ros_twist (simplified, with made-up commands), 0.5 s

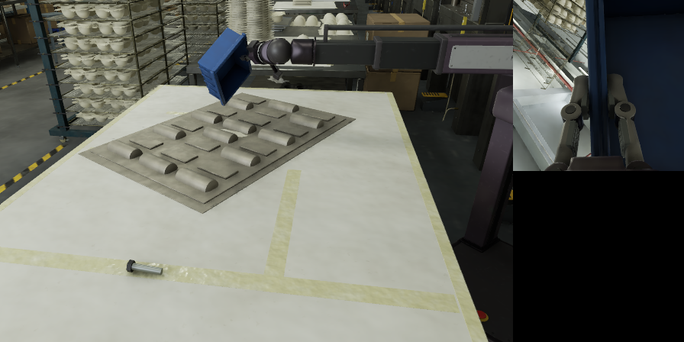R 613 -718 1065, -2 -98 -22, 80 11 -59, 12. Camera 1385 450 1364, -50 -73 -47, -82 58 -2

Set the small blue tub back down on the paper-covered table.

twist: {linear: {x: 0.159, y: 0.110, z: -0.012}, angular: {x: 0.00, y: 1.38, z: 0.55}}
gripper: {position: 0.000}
